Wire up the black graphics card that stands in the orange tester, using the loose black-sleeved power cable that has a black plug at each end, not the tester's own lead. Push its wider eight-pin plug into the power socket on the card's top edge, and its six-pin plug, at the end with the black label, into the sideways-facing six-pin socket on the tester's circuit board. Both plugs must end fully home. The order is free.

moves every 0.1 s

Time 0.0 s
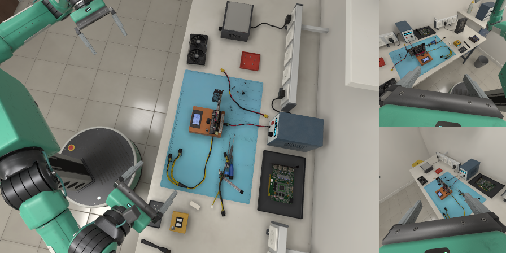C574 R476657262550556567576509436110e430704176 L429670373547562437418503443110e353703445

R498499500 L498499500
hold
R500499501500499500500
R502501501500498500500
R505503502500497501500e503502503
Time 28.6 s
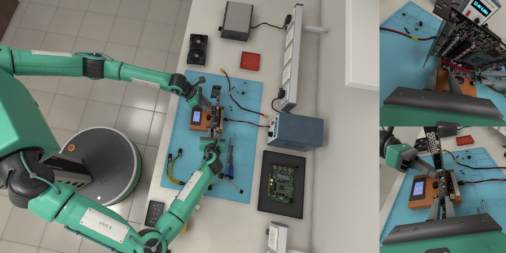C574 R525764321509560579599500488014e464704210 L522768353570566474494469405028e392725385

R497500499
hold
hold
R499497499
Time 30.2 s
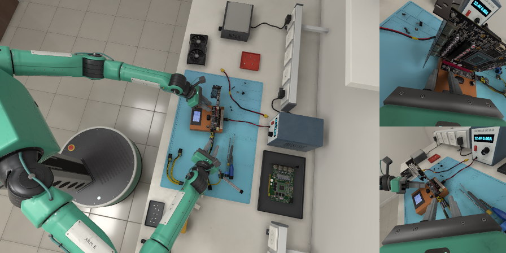C574 R525752302540548578580523445030e454688190 L522768353570566474494469405028e392725385

R499497497503506502500e508477506
R500497497502505501500e509479507
R499498496501504501500e507483506
R499498496501504501500e505487504
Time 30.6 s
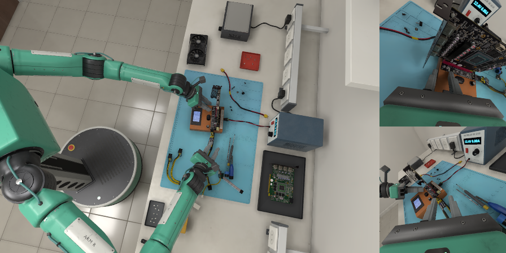C574 R526751299547545576573528438030e457678192 L522768353570566474494469405028e392724384

R499499496501504501500e504492504
R499499497501504501500e503495503
R499498497501504500500
R499499496502506501500
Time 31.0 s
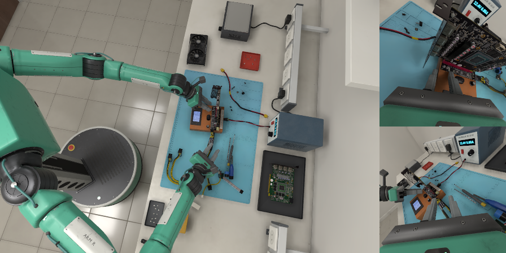C574 R526751298550544574569530435030e457675192 L522768353570566474494469405028e392725385

R501497492505511502500
R501497489506516503500e497502497
R501499487506518503500e495507495
R501501486506518504500e496508496
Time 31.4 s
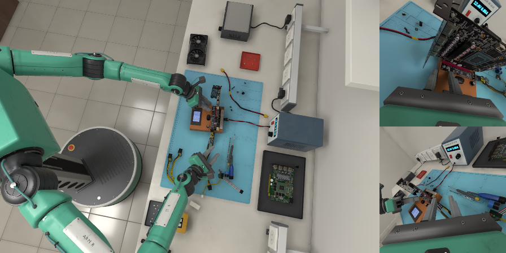C574 R527751293564541565552538424030e456675191 L522768353570566474494469405028e392725385

R501500487505518503500e499505499
R501500488504519503500
R501500489504519503500
R501502489504519503500
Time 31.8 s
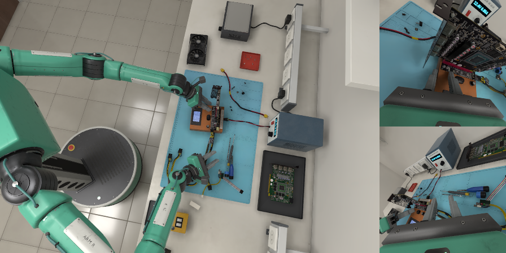C574 R527751288578541548528546416030e456677191 L522768353570566474494469405028e392725385

R501502488504519503500
R500503488503519503500
R500503488501518503500
R500503489500519504500
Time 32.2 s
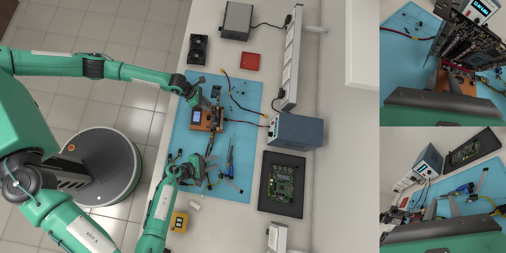C574 R528753282586543527502551414030e458678194 L522768353570566474494469405028e392725385

R500503490500519504500
R500504489500519504500
R499505488500519504500
R498504489500519505500e513500520
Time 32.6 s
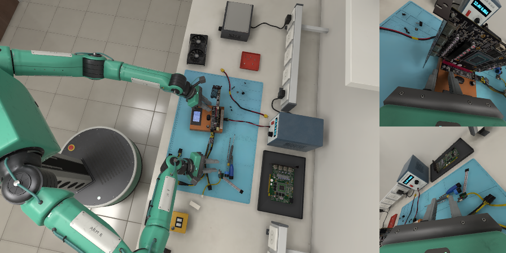C574 R528755277588548503475550417030e463679200 L522768353570566474494469405028e392725385

R498504490498519506500
R499504490497518506500
R498505489497518506500
R497504489496518507500
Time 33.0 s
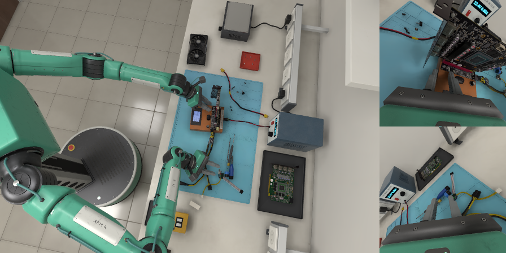C574 R527757273580555478449545426030e467679207 L522768353570566474494469405028e392725385

R497504490496518507500
R497504491496517507500
R496504490496517507500
R496504491496517508500
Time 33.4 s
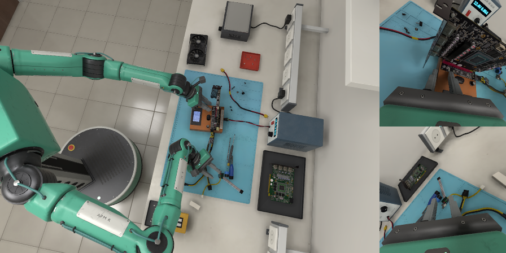C574 R526759268565561456428534440030e471680215 L522768353570566474494469405028e392725385

R495504490495517509500e509501521
R495503491494516510500
R495503492494515511500e508498520
R495503492494515511500e507501520
